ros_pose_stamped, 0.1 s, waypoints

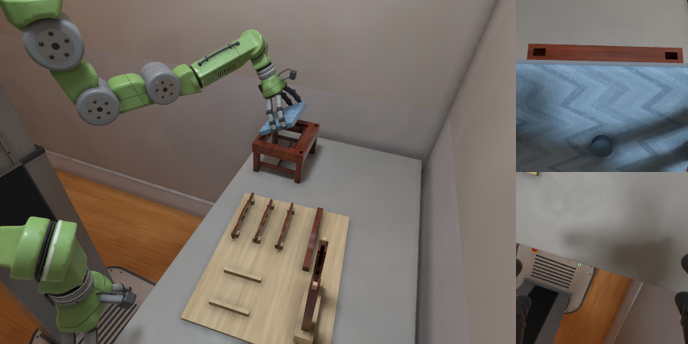R 440 -150 129, 0 1 -100, 39 -92 -1, 126, tips 18 -74 147, 18 74 147, -18 74 147, -18 -74 147. L 496 633 191, 51 2 -86, 4 -100 0, 126, tips 18 84 140, 18 -84 140, -18 -84 140, -18 85 139. Base. Camera 810 -264 735, -33 69 -64, 90 43 0
right_pose: {position: {x: 0.4404, y: -0.1496, z: 0.1286}, orientation: {x: -0.980, y: -0.198, z: -0.003, w: 0.005}}
right_gripper: {position: 0.1261}
right_thumb: {thumb_x: 0.0184, thumb_y: -0.0738, thumb_z: 0.1467}
right_index: {index_x: 0.0184, index_y: 0.0736, index_z: 0.1467}
right_middle: {middle_x: -0.0184, middle_y: 0.0736, middle_z: 0.1467}
right_ring: {ring_x: -0.0184, ring_y: -0.0737, ring_z: 0.1467}
left_pose: {position: {x: 0.4959, y: 0.6331, z: 0.1915}, orientation: {x: -0.964, y: -0.021, z: -0.264, w: 0.007}}
left_gripper: {position: 0.1261}
left_thumb: {thumb_x: 0.0184, thumb_y: 0.0842, thumb_z: 0.1398}
left_index: {index_x: 0.0184, index_y: -0.0837, index_z: 0.1397}
left_middle: {middle_x: -0.0184, middle_y: -0.0837, middle_z: 0.1398}
left_ring: {ring_x: -0.0184, ring_y: 0.0845, ring_z: 0.1395}
base: {forward: 0.0000, left: 0.0000, turn_left: 0.000}

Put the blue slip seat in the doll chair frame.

right_pose: {position: {x: 0.4402, y: -0.1503, z: 0.1287}, orientation: {x: -0.979, y: -0.204, z: -0.003, w: 0.005}}
left_pose: {position: {x: 0.4968, y: 0.6313, z: 0.1915}, orientation: {x: -0.964, y: -0.021, z: -0.264, w: 0.007}}
left_thumb: {thumb_x: 0.0184, thumb_y: 0.0523, thumb_z: 0.1486}
left_index: {index_x: 0.0184, index_y: -0.0337, index_z: 0.1497}
left_middle: {middle_x: -0.0184, middle_y: -0.0336, middle_z: 0.1498}
left_ring: {ring_x: -0.0184, ring_y: 0.0305, ring_z: 0.1495}
base: {forward: 0.0003, left: -0.0001, turn_left: 0.000}
